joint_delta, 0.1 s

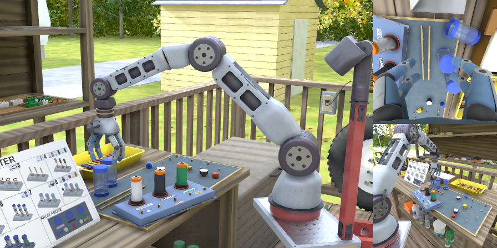R joints 25 40 76 0 65 13, 906 -281 167, 0 0 -100, 78 -62 0, 72, tips 18 -46 147, 18 42 147, -18 41 147, -18 -41 147. Torso joints 319. Base. Camera 914 1265 670, -18 -95 -24, -98 18 1

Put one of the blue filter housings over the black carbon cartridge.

R509534444499520487490t501505500i500495500m500495500r500505500 B500500500
